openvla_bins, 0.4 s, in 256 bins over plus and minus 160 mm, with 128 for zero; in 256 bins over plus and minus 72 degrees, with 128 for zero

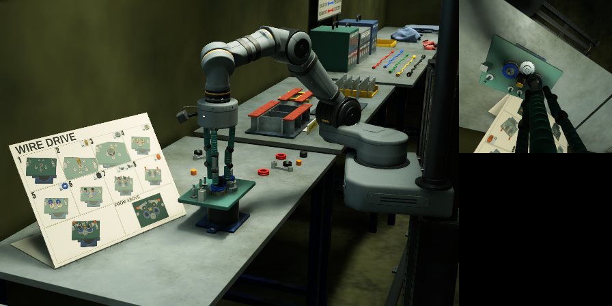R -31 59 1639, -1 95 31, 75 21 -63, 35. Base. Camera 699, 1 -95 -31

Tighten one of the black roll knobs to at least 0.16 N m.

128 128 129 128 69 109 69 128 128 128
